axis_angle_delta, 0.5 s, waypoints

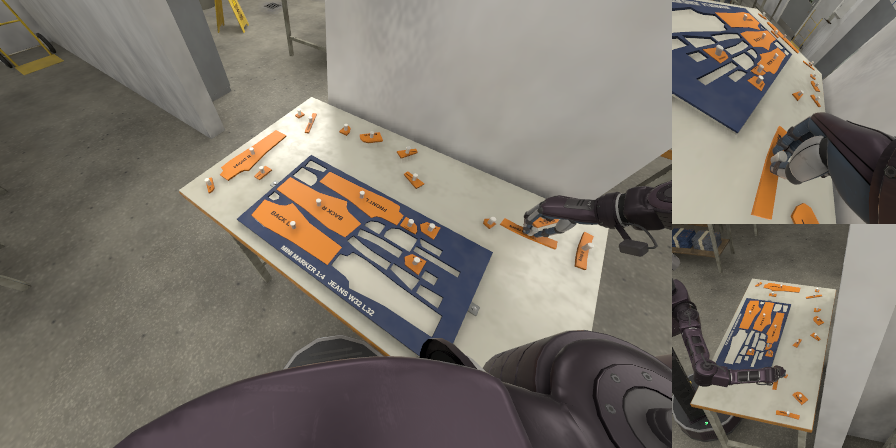R 327 -496 876, 0 -1 -100, 80 60 -1, 6, tips 13 30 105, 20 50 106, 6 47 106, -8 35 52, -17 33 47. Base. Camera 117 -14 1344, 53 -7 -85, -14 -99 0

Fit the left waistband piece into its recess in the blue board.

position: 1.6 21.0 0.9; rotation: 0.27 0.13 -0.95 2.5; gripper: 0.0; thumb: 0.0 0.4 -0.1; index: 0.0 -0.2 -0.1; middle: 0.0 -0.2 -0.1; ring: 0.0 0.0 0.0; little: 0.0 0.0 0.0
base: 0.0 0.0 0.0
